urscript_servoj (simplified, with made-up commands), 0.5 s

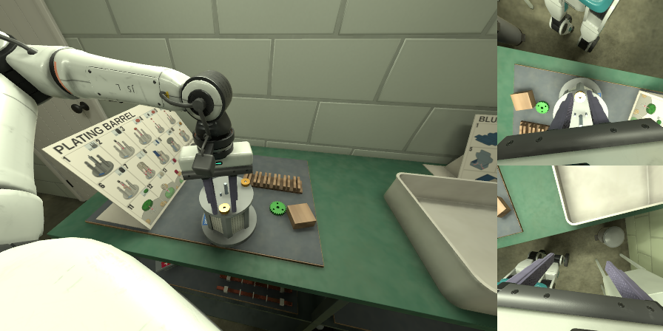R joints -12 130 27 103 -49 90 -153, 383 -348 289, 0 0 -100, 0 -100 0, 128. L joints 134 58 -120 130 -68 83 106, 329 233 163, 0 0 -100, -66 75 0, 34. Torso joints 369. Head 32 38. Camera 143 46 491, 67 42 -62, 53 -85 0
right: servoj([-0.2046, 2.2748, 0.4661, 1.7988, -0.8594, 1.5774, -2.6680])
right: rq_move(0)
left: servoj([2.3414, 1.0150, -2.0958, 2.2775, -1.1820, 1.4489, 1.8529])
left: rq_move(188)
set_torso([0.369])
set_head([0.5622, 0.6628])

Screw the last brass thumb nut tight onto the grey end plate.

right: servoj([-0.2041, 2.2755, 0.4668, 1.7974, -0.8585, 1.5788, -2.6686])
left: servoj([2.3342, 1.0188, -2.0853, 2.2774, -1.1831, 1.4548, 1.6916])
left: rq_move(255)
